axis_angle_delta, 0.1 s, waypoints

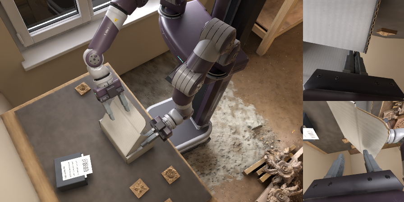R 493 201 263, -11 63 -77, -99 -16 1, 55. L 438 298 122, 96 18 -20, -19 98 -2, 6. Base. Camera 627 662 1115, -27 -45 -85, -90 44 4

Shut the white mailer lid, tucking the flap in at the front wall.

right position: -1.3 -0.2 -0.8
left position: 0.1 0.0 -0.1; rotation: -0.21 0.66 0.73 0.1; gripper: 0.6
base: 0.0 0.0 0.0
